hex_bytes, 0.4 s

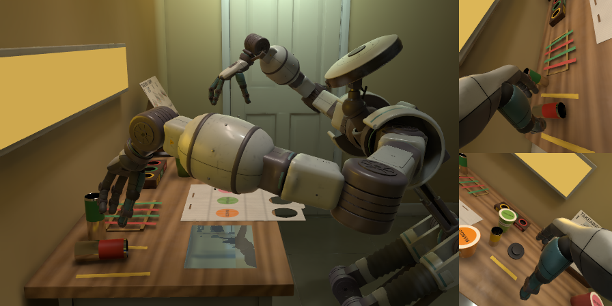R 3 249 1838, 0 100 0, -98 0 -17, 119, tips 21 -14 152, 30 130 154, 6 130 155. L -271 393 976, -28 94 -18, 59 2 -81, 68, tips 21 -14 153, 34 -102 155, 9 -103 155. Base. Camera 1359, 0 25 97, 100 1 0

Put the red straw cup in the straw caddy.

8008008008008008000008008008008008008008008008007BE7BE85497F734C5B6CE800800800800800800800800800800800800
